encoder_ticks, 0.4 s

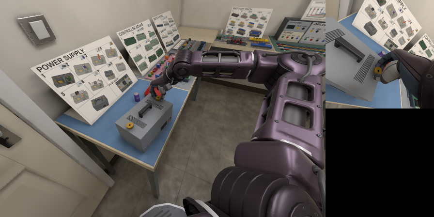R joints 123 69 -122 116 84 -50 27, 481 -237 130, -1 0 -100, 92 39 -1, 17, tips 13 25 104, 19 54 105, 5 55 105, -8 33 49, -18 33 44. Torso joints 601. Base. Head -31 46. Camera 119 -44 483, 60 -36 -72, -51 -86 0
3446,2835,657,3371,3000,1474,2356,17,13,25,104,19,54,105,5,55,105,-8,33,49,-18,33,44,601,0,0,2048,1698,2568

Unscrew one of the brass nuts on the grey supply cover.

3310,2786,783,3131,3475,1353,1484,2,14,36,100,19,49,104,5,50,103,-8,34,48,-18,34,44,601,0,0,2048,1698,2568
